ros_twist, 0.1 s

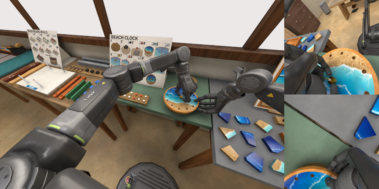R 536 -104 825, 7 83 -55, -4 -55 -83, 7, tips 14 36 124, 24 57 126, 5 58 125, -13 61 121, -27 55 109. L 536 -23 826, 0 0 -100, 71 71 0, 12, tips 18 -27 107, 18 -64 108, 7 -45 63, -10 -43 56, -22 -42 52. Base. Camera 160 30 1252, 59 29 -75, 37 -93 -7

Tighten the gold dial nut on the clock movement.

right_twist: {linear: {x: 0.000, y: 0.000, z: 0.000}, angular: {x: 0.00, y: 0.00, z: 0.00}}
right_gripper: {position: 0.000}
right_thumb: {thumb_x: 0.000, thumb_y: 0.000, thumb_z: 0.000}
right_index: {index_x: 0.000, index_y: 0.000, index_z: 0.000}
right_middle: {middle_x: 0.000, middle_y: 0.000, middle_z: 0.000}
right_ring: {ring_x: 0.000, ring_y: 0.000, ring_z: 0.000}
right_little: {little_x: 0.000, little_y: 0.000, little_z: 0.000}
left_twist: {linear: {x: 0.004, y: 0.007, z: -0.002}, angular: {x: 0.00, y: 0.01, z: 0.52}}
left_gripper: {position: 0.010}
left_thumb: {thumb_x: 0.000, thumb_y: 0.000, thumb_z: 0.000}
left_index: {index_x: 0.000, index_y: 0.000, index_z: 0.000}
left_middle: {middle_x: 0.000, middle_y: -0.003, middle_z: 0.012}
left_ring: {ring_x: 0.000, ring_y: 0.011, ring_z: 0.021}
left_little: {little_x: 0.000, little_y: 0.002, little_z: 0.015}
cmd_vel: {linear: {x: 0.000, y: 0.000}, angular: {z: 0.00}}
